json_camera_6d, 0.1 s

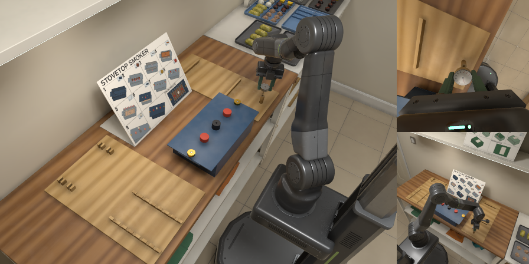R 299 -201 1442, -7 66 75, 99 14 -3, 40. Base. Camera 1036, 7 -66 -75
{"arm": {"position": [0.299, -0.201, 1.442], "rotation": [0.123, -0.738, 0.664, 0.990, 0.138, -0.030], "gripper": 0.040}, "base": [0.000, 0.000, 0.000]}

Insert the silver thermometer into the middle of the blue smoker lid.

{"arm": {"position": [0.280, -0.203, 1.408], "rotation": [0.122, -0.737, 0.665, 0.990, 0.137, -0.030], "gripper": 0.030}, "base": [0.000, 0.000, 0.000]}
